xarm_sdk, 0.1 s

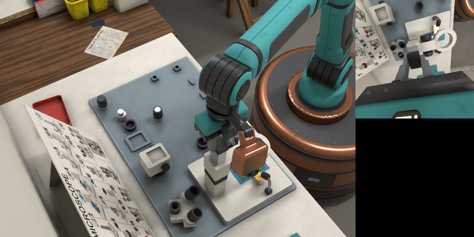R 773 263 253, 0 0 -100, -100 2 0, 29. Camera 1164 743 1183, -30 -51 -80, -85 53 -2
arm.set_servo_cartesian([772.5, 263.3, 253.4, 179.9, -0.1, -91.0])
arm.set_gripper_position(225)

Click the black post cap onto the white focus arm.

arm.set_servo_cartesian([772.6, 262.7, 255.6, 179.9, -0.2, -91.0])
arm.set_gripper_position(341)
